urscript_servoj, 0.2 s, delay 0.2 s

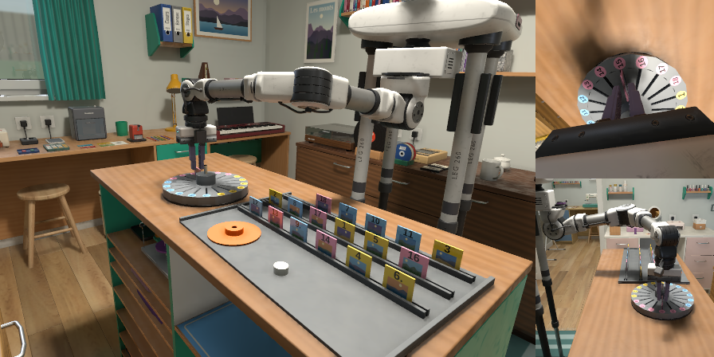R joints 11 101 97 77 78 86 23, 634 -461 66, 0 -1 -100, -94 34 0, 14. Torso joints 625. Base. Camera 1288 346 336, -74 -60 -29, -63 77 2
servoj([0.1933, 1.7597, 1.6900, 1.3447, 1.3601, 1.4930, 0.4001])
rq_move(223)
set_torso([0.625])
set_base([0.000, 0.000, 0.0000])

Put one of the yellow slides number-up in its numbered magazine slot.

servoj([0.0437, 1.8285, 1.6294, 1.5038, 1.3149, 1.5238, 0.3712])
